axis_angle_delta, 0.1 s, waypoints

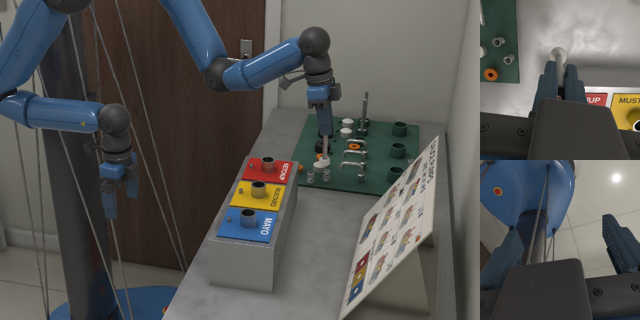R 162 -215 92, 0 0 -100, 0 -100 0, 94. L 594 77 238, 20 0 -98, -1 -100 0, 11. Base. Camera 892 -1373 925, -30 83 -47, 94 35 1

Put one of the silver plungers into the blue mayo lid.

right position: 0.0 0.1 0.0
left position: -0.8 -7.7 0.7; rotation: -0.81 -0.13 0.57 0.4; gripper: 0.0
base: 0.0 0.0 0.0
